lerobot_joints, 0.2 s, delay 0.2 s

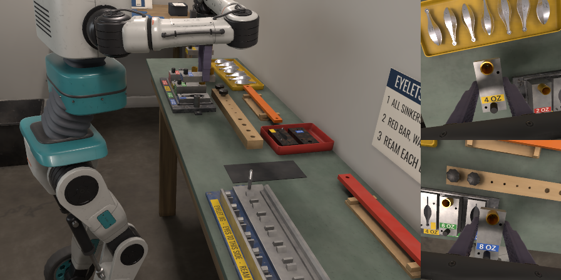R joints 94 29 -83 106 -83 98 -83, 408 -87 127, -1 -1 -100, -32 -95 1, 50. L joints 104 29 -107 60 -75 87 10, 595 247 111, 0 0 -100, -33 -95 0, 50. Torso joints 354. Base. Camera -329 -1246 566, 50 74 -44, 84 -53 6
{"right_j1.pos": 94.4, "right_j2.pos": 28.7, "right_j3.pos": -82.8, "right_j4.pos": 106.5, "right_j5.pos": -83.3, "right_j6.pos": 98.4, "right_j7.pos": -82.6, "right_grip.pos": 39, "left_j1.pos": 103.8, "left_j2.pos": 29.1, "left_j3.pos": -106.9, "left_j4.pos": 60.5, "left_j5.pos": -74.7, "left_j6.pos": 87.4, "left_j7.pos": 10.1, "left_grip.pos": 39, "t1.pos": 354.2, "forward.pos": 0.0, "left.pos": 0.0, "turn_left.pos": 0.0}

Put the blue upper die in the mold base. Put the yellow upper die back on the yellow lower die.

{"right_j1.pos": 92.3, "right_j2.pos": 21.4, "right_j3.pos": -86.2, "right_j4.pos": 100.3, "right_j5.pos": -87.1, "right_j6.pos": 94.2, "right_j7.pos": -82.0, "right_grip.pos": 31, "left_j1.pos": 104.0, "left_j2.pos": 29.2, "left_j3.pos": -106.8, "left_j4.pos": 60.5, "left_j5.pos": -74.6, "left_j6.pos": 87.6, "left_j7.pos": 10.1, "left_grip.pos": 31, "t1.pos": 352.2, "forward.pos": 0.0, "left.pos": 0.0, "turn_left.pos": 0.0}
